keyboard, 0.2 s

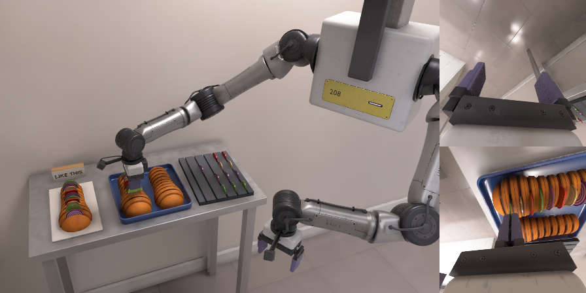R -266 805 1056, 0 100 0, -39 1 92, 2. L 196 811 755, 0 100 0, -79 0 62, 94. Camera 917, 2 52 85, 100 -4 0

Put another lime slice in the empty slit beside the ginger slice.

R> f19 s1 q1 z2
